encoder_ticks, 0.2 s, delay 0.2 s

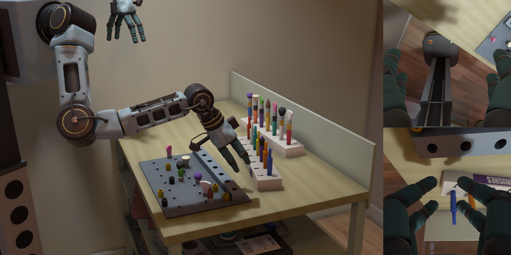R joints -30 21 52 109 36 -73 -90, 282 -611 102, 39 -29 -88, 60 80 0, 24, tips 19 -20 131, 19 21 131, -19 21 131, -19 -21 131. L joints 108 4 -86 83 -73 97 -9, 406 -70 390, 0 0 -100, 0 -100 0, 112, tips 19 66 131, 19 -66 131, -19 -66 131, -19 66 131. Torso joints 792. Base. Camera -635 -1209 610, 72 60 -35, 62 -78 -5
1708,2282,2641,3292,2462,1218,1026,24,19,-20,131,19,21,131,-19,21,131,-19,-21,131,3275,2089,1068,2995,1220,3150,1949,112,19,66,131,19,-66,131,-19,-66,131,-19,66,131,792,0,0,2048

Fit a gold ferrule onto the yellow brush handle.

1625,2237,2700,3282,2549,1255,911,24,19,-20,131,19,21,131,-19,21,131,-19,-21,131,3274,2089,1067,2994,1219,3149,1948,112,19,66,131,19,-66,131,-19,-66,131,-19,66,131,793,0,0,2048
